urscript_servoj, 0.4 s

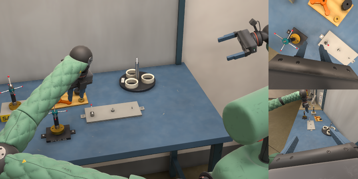R joints 50 38 -5 112 -74 83 -35, 710 -254 1141, 22 93 -28, 95 -15 26, 110. L joints 101 61 -84 107 -95 102 61, 765 404 1006, 20 16 -97, 30 -95 -9, 42. Torso joints 478. Camera -530 570 1863, 80 -26 -54, -32 -95 -1
servoj([0.8692, 0.6611, -0.0786, 1.9557, -1.2923, 1.4505, -0.6135]) # right
rq_move(0) # right
servoj([1.7696, 1.0675, -1.4655, 1.8592, -1.6607, 1.7772, 1.0570]) # left
rq_move(157) # left
set_torso([0.478])

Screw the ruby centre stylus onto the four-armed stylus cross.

servoj([1.7188, 0.9711, -1.4448, 1.7581, -1.5132, 1.7817, 0.8604]) # left
